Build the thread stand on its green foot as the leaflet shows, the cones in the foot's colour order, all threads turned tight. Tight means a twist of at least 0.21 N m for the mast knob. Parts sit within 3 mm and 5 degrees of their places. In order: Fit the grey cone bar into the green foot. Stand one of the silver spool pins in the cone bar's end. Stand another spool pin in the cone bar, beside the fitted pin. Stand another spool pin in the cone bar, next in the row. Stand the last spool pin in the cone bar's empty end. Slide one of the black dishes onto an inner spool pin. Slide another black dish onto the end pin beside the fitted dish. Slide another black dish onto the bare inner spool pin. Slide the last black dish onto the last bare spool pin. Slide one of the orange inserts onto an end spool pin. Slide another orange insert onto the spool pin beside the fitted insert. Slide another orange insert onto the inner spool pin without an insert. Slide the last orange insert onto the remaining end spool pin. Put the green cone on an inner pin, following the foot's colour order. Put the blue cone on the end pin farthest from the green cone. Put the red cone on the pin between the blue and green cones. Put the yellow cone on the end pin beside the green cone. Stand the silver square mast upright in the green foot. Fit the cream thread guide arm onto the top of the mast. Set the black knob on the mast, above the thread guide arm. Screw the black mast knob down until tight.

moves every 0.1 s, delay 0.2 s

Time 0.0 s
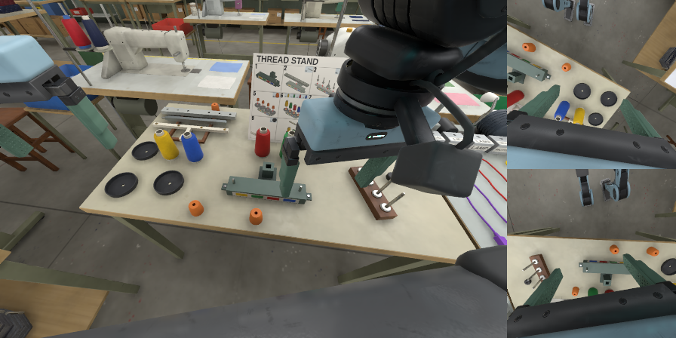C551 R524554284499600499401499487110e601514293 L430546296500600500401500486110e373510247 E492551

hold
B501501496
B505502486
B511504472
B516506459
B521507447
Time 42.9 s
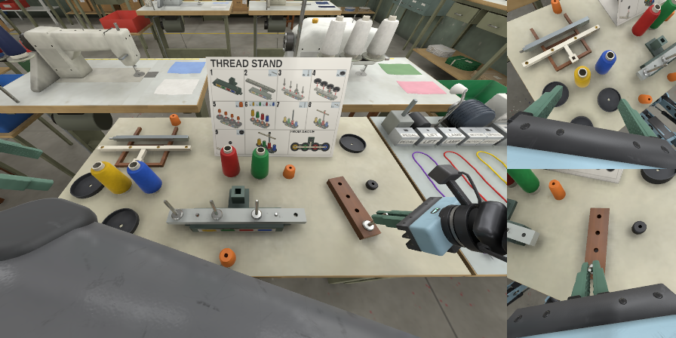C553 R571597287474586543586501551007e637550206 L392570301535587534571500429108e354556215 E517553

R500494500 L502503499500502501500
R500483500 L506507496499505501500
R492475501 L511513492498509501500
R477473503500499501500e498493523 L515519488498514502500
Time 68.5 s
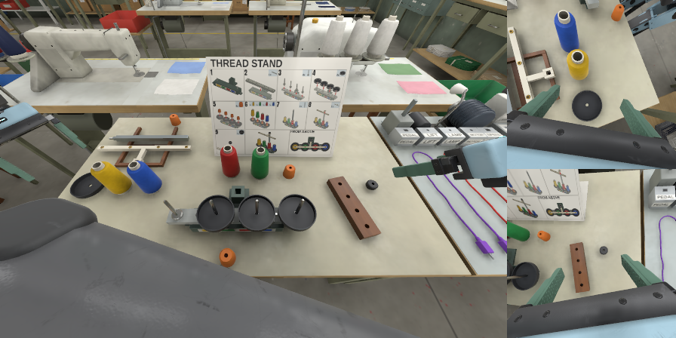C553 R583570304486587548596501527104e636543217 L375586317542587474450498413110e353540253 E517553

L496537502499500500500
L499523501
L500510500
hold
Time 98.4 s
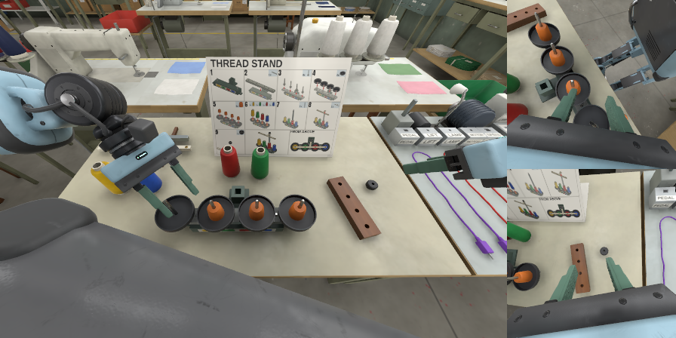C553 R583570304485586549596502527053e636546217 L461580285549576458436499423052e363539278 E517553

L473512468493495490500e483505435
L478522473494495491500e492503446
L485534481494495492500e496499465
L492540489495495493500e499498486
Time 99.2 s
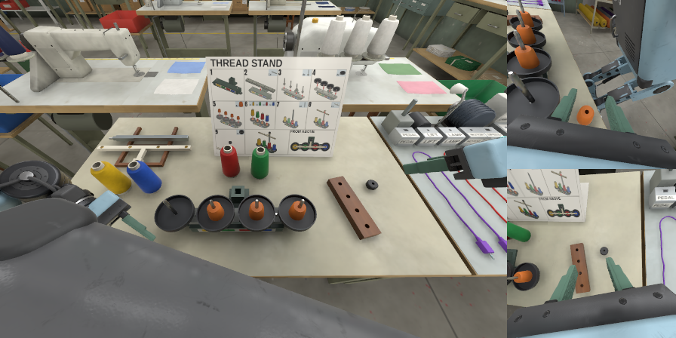C553 R583569304485586549596501527053e636546218 L442597266574551456449499414052e351541238 E517553

hold
hold
L500500500
L500502500500500500506
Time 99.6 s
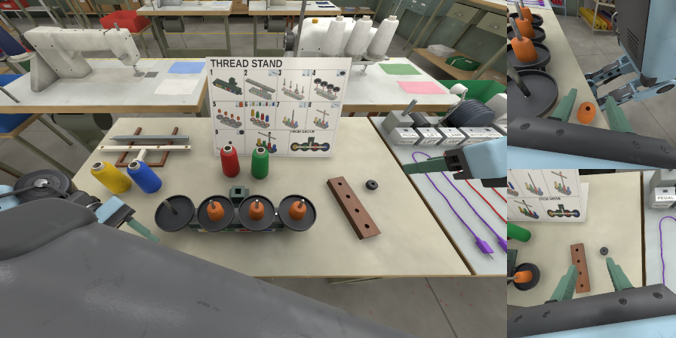C553 R583570304485586549596501527053e636546218 L442600266575550456450499413052e351542239 E517553

L500513500499500500500
L501524501
L500523501
L500517500
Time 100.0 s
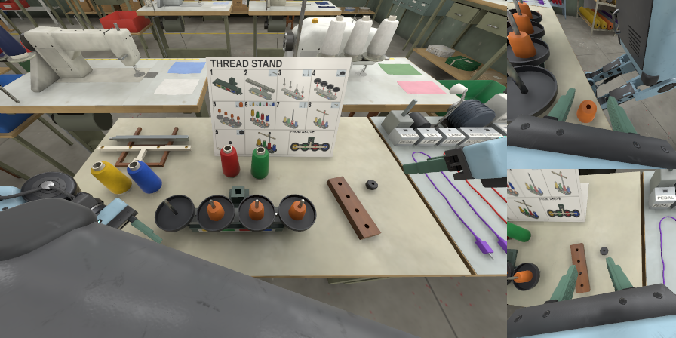C553 R583570304485586549596501527053e636546218 L442604265575549456450498413058e351542241 E517553

L500509499
hold
hold
hold
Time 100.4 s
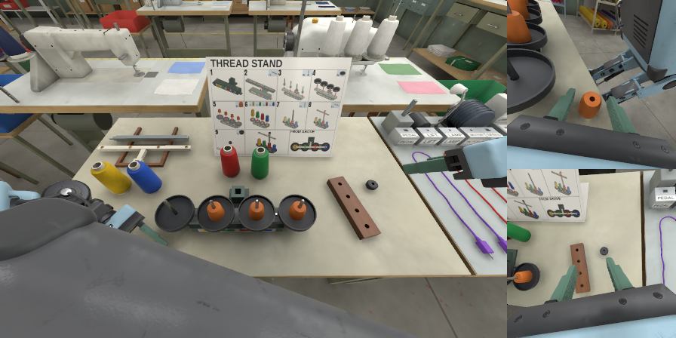C553 R583570304485586549596501527053e636546218 L442610265575549456450498413058e352542246 E517553

R500500500500500500522 L500499500500500500462
hold
hold
hold
hold
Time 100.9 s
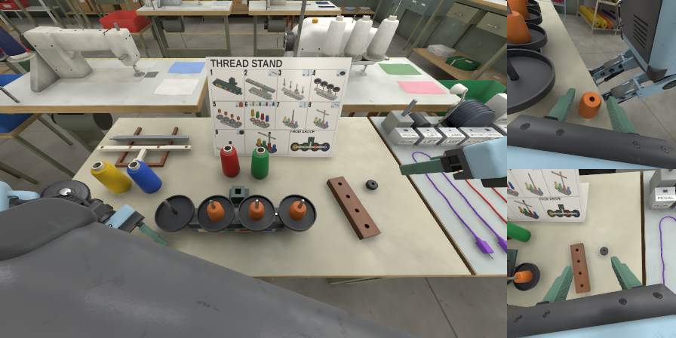C553 R583570304485586549596501527075e636546218 L442610265575549456450498413058e352542246 E517553

hold
hold
hold
R495500502 L500495500500503500500
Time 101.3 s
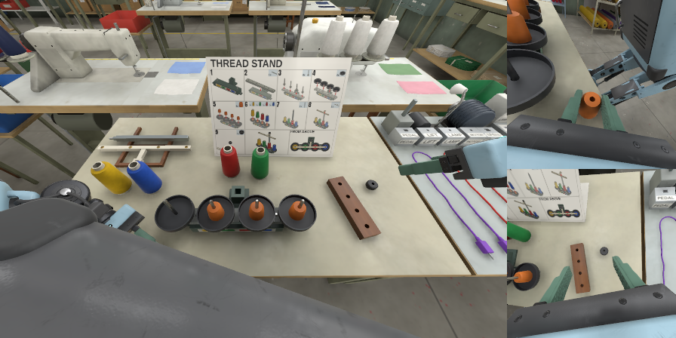C553 R583570304485586549596501527075e636546218 L442610265575549456450498413034e352542246 E517553

R486501505500499500500 L500486500500508500500
R473502510500498500500 L500476501500517500500
R461503514500497500500 L500467501500527500500
R454504517500496500500 L500463503499534500500
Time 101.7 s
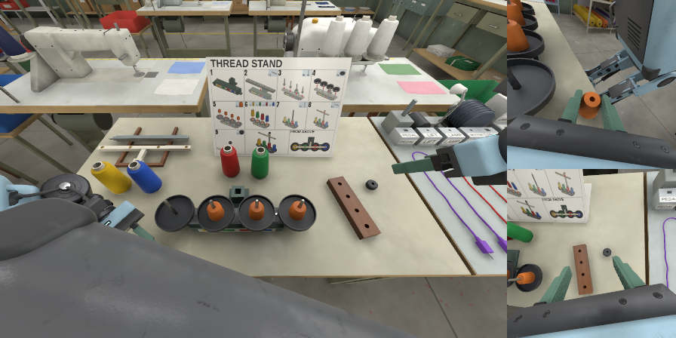C553 R579570306485586548596501528075e635546220 L442606265571550450443498418034e352542247 E517553

R453504517500496500500e480501542 L501463507499536500500
R453504517500495500500 L503464511500536500500
R452503517500495500500 L505466514500537500500e538490567
R452503517500495500500 L507470519499536500500e546485565
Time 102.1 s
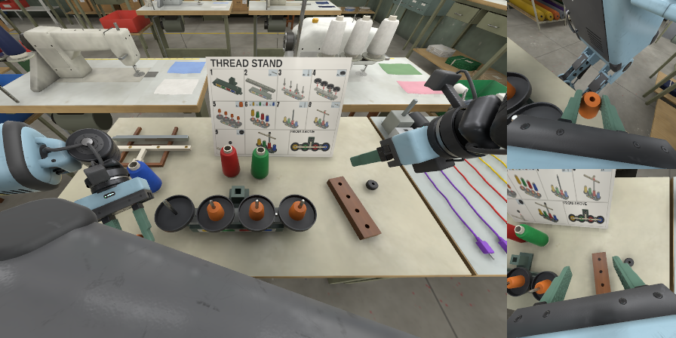C553 R559571313482586547594501533075e628548237 L442589268537549421410498456034e357543267 E517553

R452503516500495500500 L509473525499536500500
R453504516501495500500 L511478528499536500500
R452504516501495500500 L513482531500536500500
R452504517500495500500 L511491527500531500500e553485533
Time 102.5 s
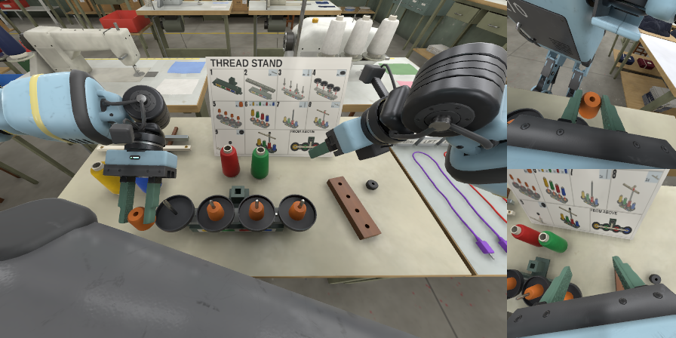C553 R538573320479587545591501541075e615548255 L445577278490549413401499510034e376537294 E517553

R453505517500495500500 L506502516500521500500e537482519
R452506517501495501500 L501505508500512500500e521486509
R452510516500496501500 L499503503
R461510513500497500500 L500501501
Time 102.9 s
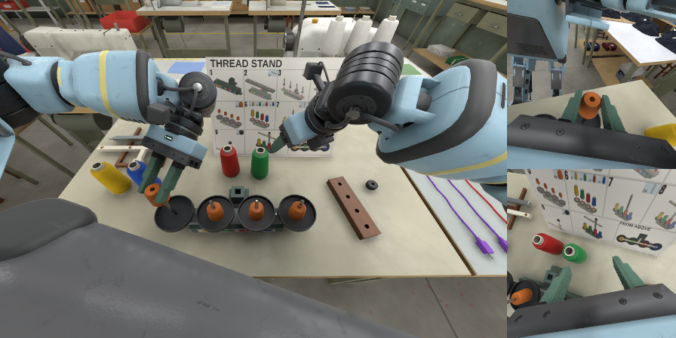C553 R517575327476587544588500547075e599548268 L449574287457548424412499548034e398531309 E517553

R476513508
R489510504501499500500
R496504502
R499501500
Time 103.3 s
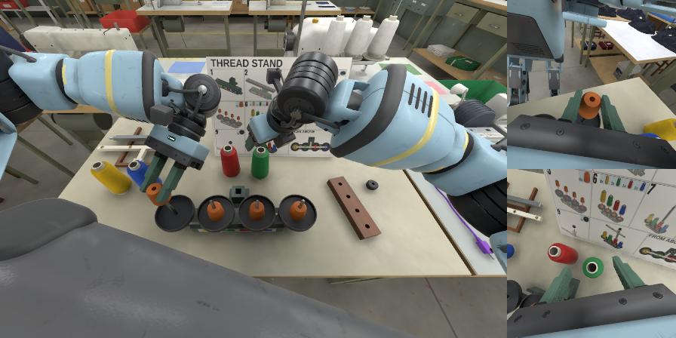C553 R502580332475587543586500551075e585550275 L449575288456548424413499550034e401530310 E517553

hold
hold
hold
R500510500500500501500 L500502499
R500522500 L500505499e502495500
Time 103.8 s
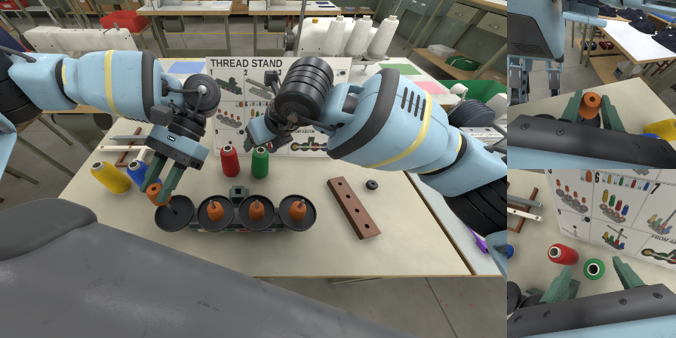C553 R502581332474587543586500551075e584551275 L449575288456548424413499550034e400530310 E517553

R501534500 L500509499e503496501
R501539500 L501511500e505499502
R500530500 L500517500e504503503
R500515500 L500521500
